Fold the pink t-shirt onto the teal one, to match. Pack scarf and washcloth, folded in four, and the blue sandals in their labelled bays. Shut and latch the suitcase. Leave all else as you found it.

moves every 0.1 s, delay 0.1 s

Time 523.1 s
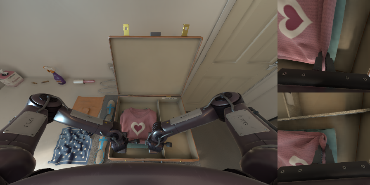C551 R518689296500596526498526404008e579579299 L474690297501596526498526404009e411579298 E500552

hold
L500499500
hold
hold
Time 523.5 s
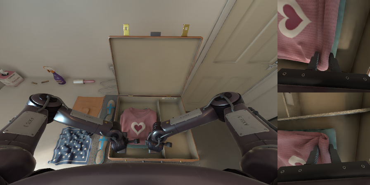C551 R518690296500597526498526403029e579579299 L474690297501597526498526403028e411579298 E500552

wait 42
R500499499500500500516 L500499499500500500516
hold
R500498499
L500498499
R501498498498500500500 L500498498498500500500
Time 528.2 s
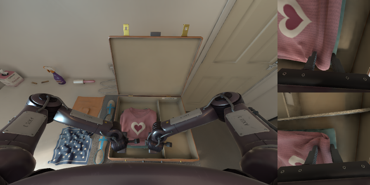C551 R518689296500597526498526403045e579579299 L474690297501597526498526403044e411578298 E500552

R501498495494500499500 L500498495494500501500
R501499491491499499500 L499498491491500501500
R500501486488499500500 L499500486488500501500
R500501482487500500500 L500501482487500500500
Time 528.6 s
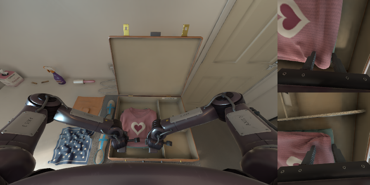C551 R518689293501599516499516401045e580578298 L473689294500599516498516401044e410579298 E500552

R500500480487501500500 L500500480487500500500
R500495482491500500500 L500496483491500500500
R500489488496500500500 L500490488496500500500
R500485494 L500484493
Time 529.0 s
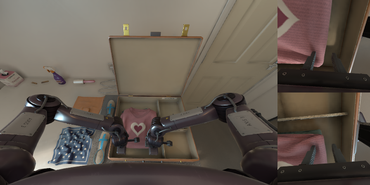C551 R518688286500600500499500400045e581579298 L473688287500600500498500400044e410579297 E500552

R500483497 L500482497
R500482499e502490504 L500482499
R500482500e502488505 L500483500
R500483500 L501483501
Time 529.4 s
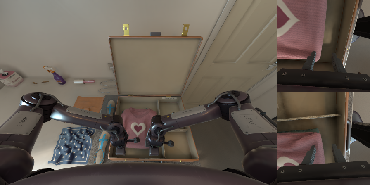C551 R518680285500600500498500400045e582575299 L473680286500600500498500400044e408575298 E500552

R500483501 L501483501e500489505
R500482501 L500482501
R500482502 L500482501
R500483502 L500483502
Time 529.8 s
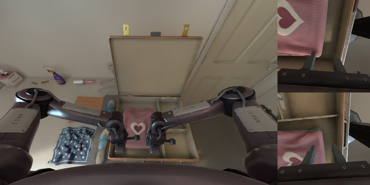C551 R518673286500600500498500400045e583571300 L473673287500600500498500400044e407571299 E500552

R500483503 L500483502
R500483502 L500483502
R500483502 L500483502
R500483503 L500483502
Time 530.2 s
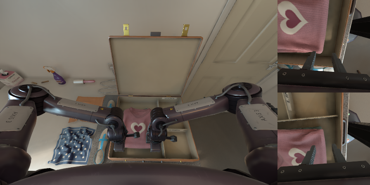C551 R518665287500600500498500400045e584567301 L473665288500600500498500400044e406567300 E500552

R500483503 L501483503
R500483503 L501483503
R500483503e500484504 L500483504e501485505
R500484504e499479505 L500484504e503481506
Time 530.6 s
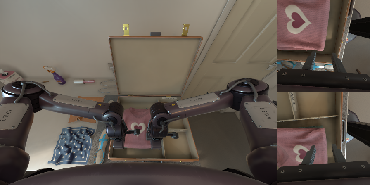C551 R518658289500600500498500400045e585562302 L473658290500600500498500400044e406562301 E500552

R500486504e499481504 L500486504e503482505
R500488503e500486502 L500488503e502485504
R500490502e501491501 L500490502e502487503
R500493501e501495500 L501493501e502490503
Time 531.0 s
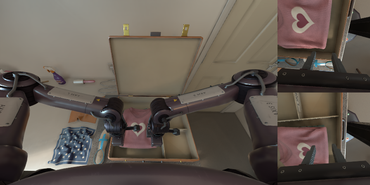C551 R518652291500600500498500400045e584555303 L473652292500600500498500400044e406555303 E500552

hold
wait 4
R500500499 L500500499
hold
R500500499
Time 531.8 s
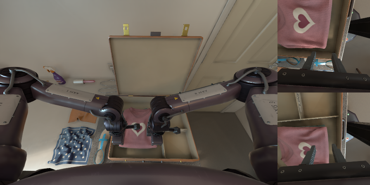C551 R518651292501600500498500400045e584555303 L474651292500600500498500400044e407554303 E500552

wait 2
B500502500
B500506500
B500512500
B499518500
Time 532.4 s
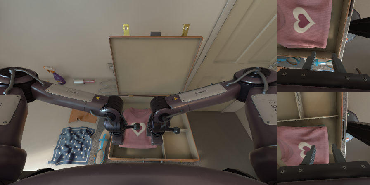C551 R517651292500600500498500400045e582555303 L473651292500600500498500400044e405554303 E500552

R497499499500500500500 B499524499
B499530499
B499536499
B499541499
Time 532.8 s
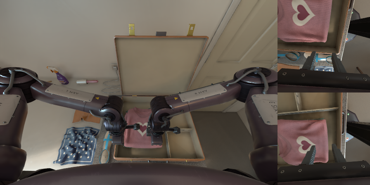C551 R517651292500600500498500400045e581555303 L473651292500600500498500400044e404554303 E500552

B499545499
B499549499
B498553499
B498557499
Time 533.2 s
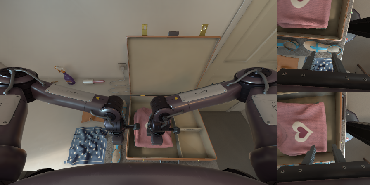C551 R518651292500600500498500400045e581555303 L473651292500600500498500400044e403554303 E500552

B498559499
B498562499
B498563499
B499564499
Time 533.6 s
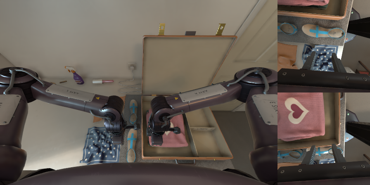C551 R518651292500600500498500400045e581555303 L473651292500600500498500400044e403554303 E500552

B499564499
B498564499
R500500499 B498563499
B498562499
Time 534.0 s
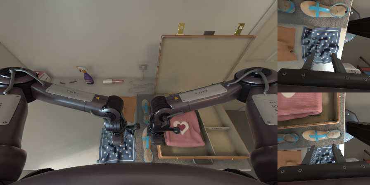C551 R518651292500600500498500400045e581555303 L474651292500600500498500400044e404554303 E500552

B498560498
B498557498
B499554499
B499550499
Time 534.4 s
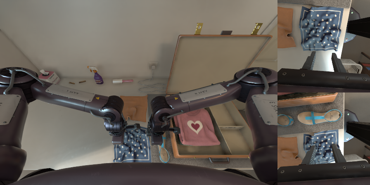C551 R518651292500600500498500400045e582555303 L474651292500600500498500400044e404554303 E500552

B499545499
B499540499
B499535500
B499531500
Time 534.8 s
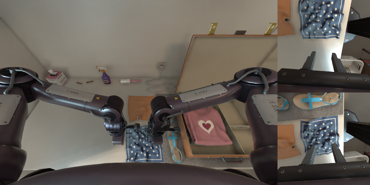C551 R518651292500600500498500400045e584555303 L474651292500600500498500400044e406554303 E500552

B499525499
B499518499
B500512500
B500506500
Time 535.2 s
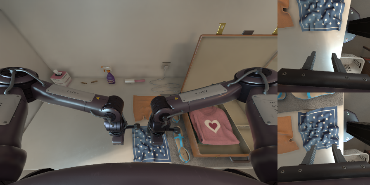C551 R518651292501600500498500400045e585555303 L474651292500600500498500400044e408554304 E500552

hold
hold
hold
hold
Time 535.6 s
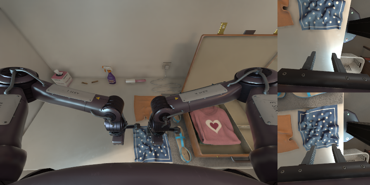C551 R518651292500600500498500400045e584555303 L473651292500600500498500400044e407554303 E500552

hold
R499500499 L499500499
R500504499e500504500 L500504499e500504500
R501510499e500511500 L501510499e500511500
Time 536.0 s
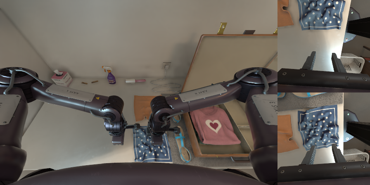C551 R518651292500600500498500400045e585556303 L474651292500600500498500400044e407555303 E500552

R501517499e501518500 L501517499e500518500
R500522499e500523500 L500522499e499523500
R500527499e500526500 L500527499e500525499
R500525499e500524500 L500526499e500524500
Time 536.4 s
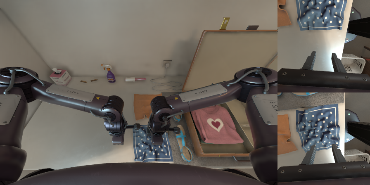C551 R518652292500600500498500400045e584557303 L473652292500600500498500400044e407556303 E500552

R500523499e500522500 L500523499e500523500
R500522499e500522500 L500521499e499522500
R500522499e500522500 L500521499e499522500
R500521499e500522500 L500521499e500522500
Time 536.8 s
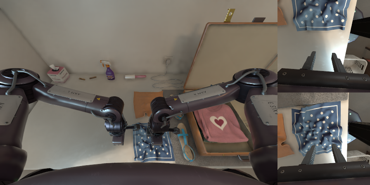C551 R518653292500600500498500400045e584557303 L473653292500600500498500400044e407556303 E500552

R500521499e501522500 L500521499e500522500
R500521499e501522500 L501521499e500522500
R500519499e501521500 L501520499e500521500
R500514499e501517500 L500515499e499517500
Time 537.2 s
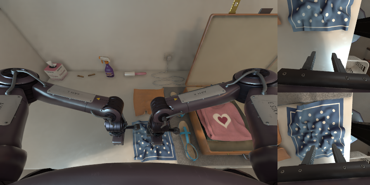C551 R518653292500600500498500400045e584557303 L474653292500600500498500400044e407556303 E500552

R500507499e501510500 L500507499e499510500
L500501498
hold
hold
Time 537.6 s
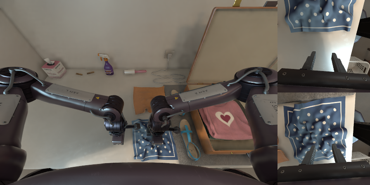C551 R518651292500600500498500400045e585555303 L474651292500600500498500400044e407554303 E500552

hold
R501500500 L500500500
R506501505 L503501505
R512502511500500500496 L507502511500500500497
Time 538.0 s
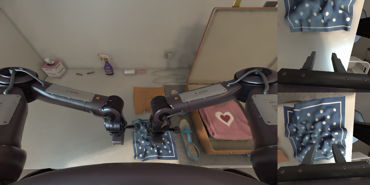C551 R518651292500600500498500400045e586555303 L474651293500600500498500400044e407554304 E500552

R518502517 L510502517
R522502521500499500494 L512502521500499500500
R523503522 L513502522
R523503522 L512503522501499500495
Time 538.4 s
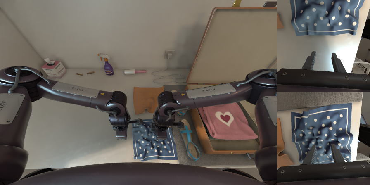C551 R526652300500600499499499400039e594553298 L478652301500600499499499400041e412554306 E500552

R523502521501500500500 L512503522
R523502521501500500496 L512502522
R523503521 L511502522
R522503522e509494493 L511502522500500500497e514499505
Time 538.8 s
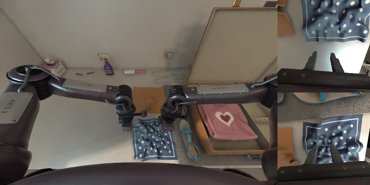C551 R537653310500600500499500400035e601552293 L484653311500600500499500400036e417555308 E500552

R520502520500499500500 L511502520e516498505
R518501518 L509502518501499500500
R514502513 L507502514
R510501510501500500497 L505501510
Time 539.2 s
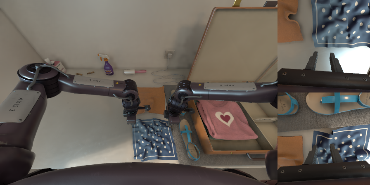C551 R545655319500600500500500400035e604550290 L488655320499600500500500400033e423555309 E500552

R505500505 L502500504500500499500
hold
hold
hold
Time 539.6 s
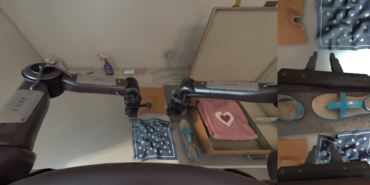C551 R548655321500600500500500400033e604550290 L489655322500600500500500400033e423555309 E500552

hold
hold
R500504498 L499505499
R500509498 L498510498
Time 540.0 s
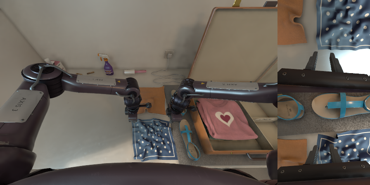C551 R548656321500600500500500400032e604550290 L489656322500600500500500400033e423556309 E500552

R499514497 L498515498
R499517497 L498517498
R500519497 L497519498
R500519497 L498518498
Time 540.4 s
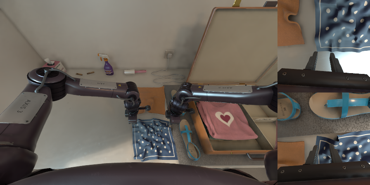C551 R548663320500600500500500400032e603554291 L489663321500600500500500400033e424560309 E500552

R500518498 L498518498
R499518498500500500500 L499518498501500500500
R500517498 L499518499
R499515499e492506505 L499515499e507506500
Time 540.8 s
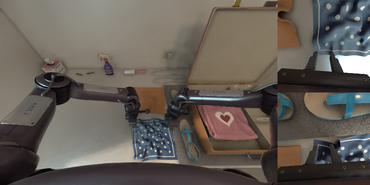C551 R548672319500600500500500400032e601559292 L488672321500600500500500400033e426565308 E500552

R499511499 L499512499500500500500
R499508499 L499508499
R500504499 L499504499
hold
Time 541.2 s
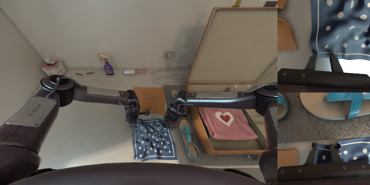C551 R548676319500600500500500400032e600560292 L488676321500600500500500400033e427566308 E500552

hold
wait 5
L499500499
R499500499 L499501499
R499502499 L499502499
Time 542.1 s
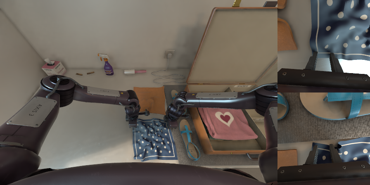C551 R548676320500600500500500400032e600560292 L488676321500600500500500400033e427566308 E500552

R499502499 L499502499
R499502499 L499502499500500500497
L499502499500500500496
L499502499500500500508
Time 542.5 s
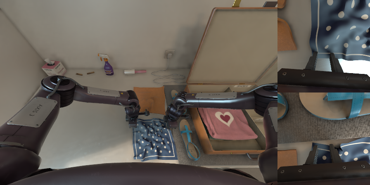C551 R548677320500600500500500400032e599561293 L488677321500600500500500400033e427567308 E500552

hold
R500502499500500500495 L499502499500500500497
hold
hold
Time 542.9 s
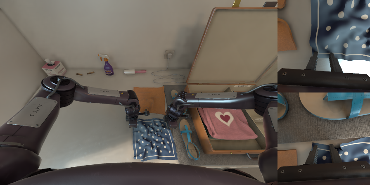C551 R548677320500600500500500400032e600561293 L488677321500600500500500400031e427567308 E500552

hold
hold
hold
R500502499499500499496 L499501499500500500495
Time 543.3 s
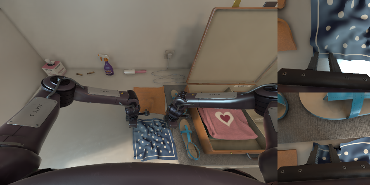C551 R548676320500600500500500400027e600561293 L488677321500600500500500400027e427567308 E500552

hold
R500502499500500500500 L499502500
hold
R500502499500500500495 L499502499500500500496
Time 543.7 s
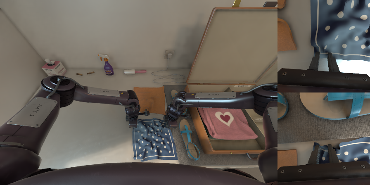C551 R548676320500600500500500400023e600561293 L488677321500600500500500400022e428567308 E500552

hold
hold
hold
R500502499500500500495 L499502499500500501495
hold
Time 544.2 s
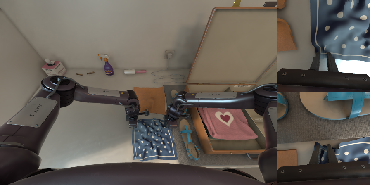C551 R548676320500600500500500400013e600561293 L488677321500600500500500400013e428567308 E500552

L499501499
hold
R500502498499500499494 L499502499500500500494
R500502498500500499494 L499502499500500500494
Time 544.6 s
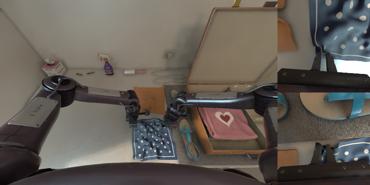C551 R548676320500600500500500400006e599561293 L488677321499600500500500400006e428567308 E500552

R499502499500500500495 L499502499500500500495
hold
hold
hold
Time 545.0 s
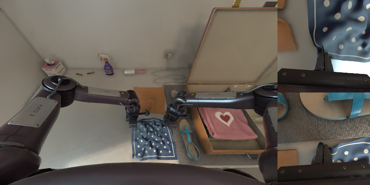C551 R548676320500600500500500400002e599561293 L488677321500600500500500400001e428567308 E500552

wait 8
R500495498501500500500 L498494498501500500500
R500487498502501500500 L497486497503501500500
R500478499504501500500 L496478497504501499500
R500472497504501500500 L496473496504501499500
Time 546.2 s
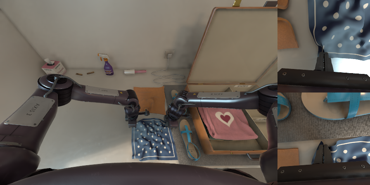C551 R548671319500600503499503400002e602558290 L487671320500600503499503400001e424563308 E500552

R500470496504501499500 L495471496504501500500
R500472495504501499500 L495471496504501500500
R501472495504501500500 L495472496503500500500
R501472495503501500500e509486493 L495472495503500500500e493482500
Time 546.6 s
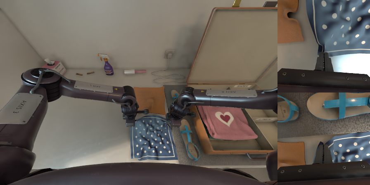C551 R548659318500600509498509400002e608553287 L486659319501600509498509400001e419557308 E500552

R500471494503501500500e508484494 L496471495503501500500
R500471494503500500500e508486493 L495471495503501500500
R500471494504500499500e507490493 L496472495504500500500
R498472495504501499500e504491495 L497472496504500500500
